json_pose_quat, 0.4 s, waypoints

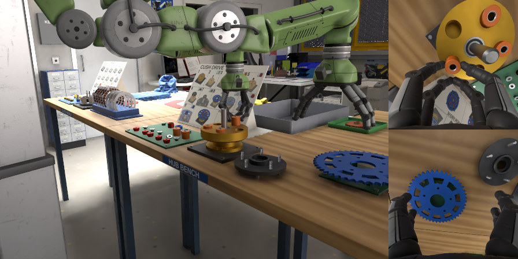R 506 -413 1002, 0 -1 -100, 0 100 -1, 126, tips 18 -85 140, 18 85 140, -18 85 140, -18 -85 140. L 584 -62 956, 0 0 -100, -71 71 0, 24, tips 18 19 146, 18 -21 146, -18 -6 146, -18 5 146. Base. Camera -272 -695 1183, 70 67 -25, 69 -72 -3
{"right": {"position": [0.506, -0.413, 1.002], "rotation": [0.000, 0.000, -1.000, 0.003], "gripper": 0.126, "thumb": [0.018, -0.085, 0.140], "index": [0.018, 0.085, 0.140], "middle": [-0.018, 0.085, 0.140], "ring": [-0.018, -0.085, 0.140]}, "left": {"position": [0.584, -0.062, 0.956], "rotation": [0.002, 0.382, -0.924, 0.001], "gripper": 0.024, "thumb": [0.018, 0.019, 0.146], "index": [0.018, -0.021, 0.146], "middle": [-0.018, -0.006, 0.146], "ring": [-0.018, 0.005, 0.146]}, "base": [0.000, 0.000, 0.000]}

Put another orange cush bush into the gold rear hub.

{"right": {"position": [0.506, -0.414, 1.002]}, "left": {"position": [0.585, -0.060, 0.950], "gripper": 0.010, "thumb": [0.018, 0.008, 0.142], "index": [0.018, -0.005, 0.140], "middle": [-0.018, 0.011, 0.138], "ring": [-0.018, -0.011, 0.138]}}
